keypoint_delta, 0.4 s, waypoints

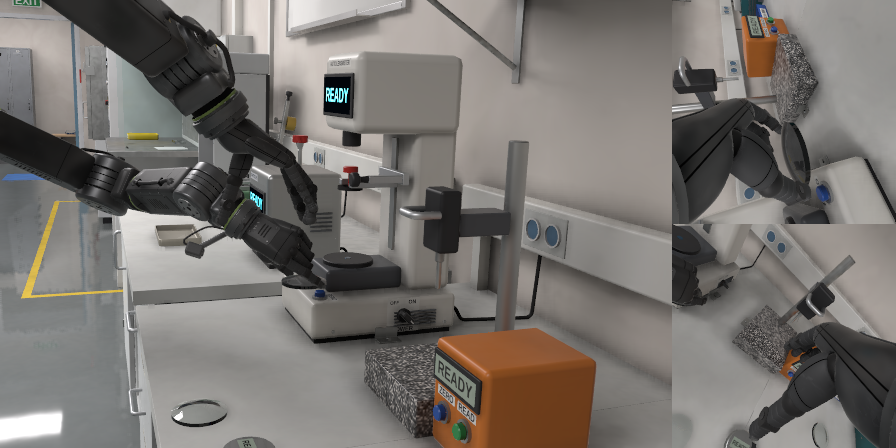R -80 147 799, 0 100 0, 95 0 32, 81, tips 13 -10 103, 18 89 104, 3 90 105, -11 90 102, -24 88 86. L -44 286 1030, 54 70 46, -66 2 75, 44, tips 11 -1 104, 13 -79 105, 5 -37 59, -8 -35 52, -18 -33 47. Camera 408, 1 19 98, 100 -3 0

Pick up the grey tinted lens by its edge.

R500500501500500499500500499 L499475594520500481494501499t501495500i499504500m500500501r500500500l500500500
